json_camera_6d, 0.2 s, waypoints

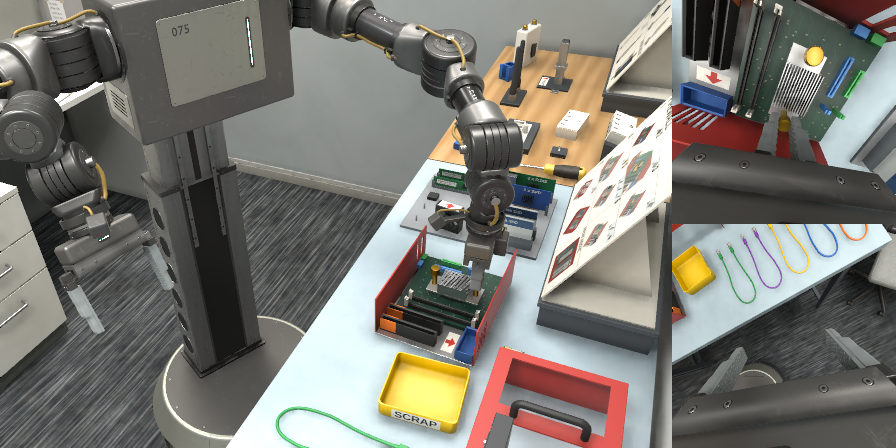R -300 116 929, 38 89 26, -66 45 -60, 110. L 268 106 1196, 3 81 58, 34 -56 76, 16. Base. Camera 857, -3 -81 -58
{"right": {"position": [-0.300, 0.116, 0.929], "rotation": [0.649, -0.058, -0.758, -0.659, 0.454, -0.599], "gripper": 0.110}, "left": {"position": [0.268, 0.106, 1.196], "rotation": [-0.940, -0.172, 0.296, 0.340, -0.556, 0.759], "gripper": 0.016}, "base": [0.000, 0.000, 0.000]}

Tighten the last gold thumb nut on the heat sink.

{"right": {"position": [-0.301, 0.116, 0.929], "rotation": [0.649, -0.058, -0.758, -0.659, 0.454, -0.599], "gripper": 0.110}, "left": {"position": [0.267, 0.106, 1.196], "rotation": [-0.657, -0.419, 0.627, 0.753, -0.402, 0.520], "gripper": 0.011}, "base": [0.000, 0.000, 0.000]}
